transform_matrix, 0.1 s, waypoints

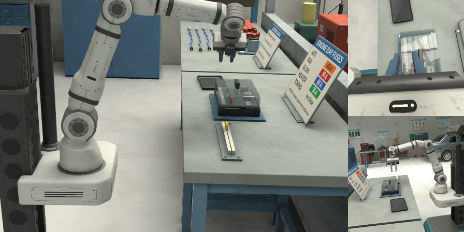R 565 176 194, 2 65 -76, 100 -3 0, 28. Base. Camera 312 -1574 607, 4 94 -34, 100 -3 3
matrix: 0.023 0.999 0.023 0.565 0.761 -0.033 0.648 0.176 0.648 0.003 -0.761 0.194; gripper: 0.028
base: 0.000 0.000 0.000

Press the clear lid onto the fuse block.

done
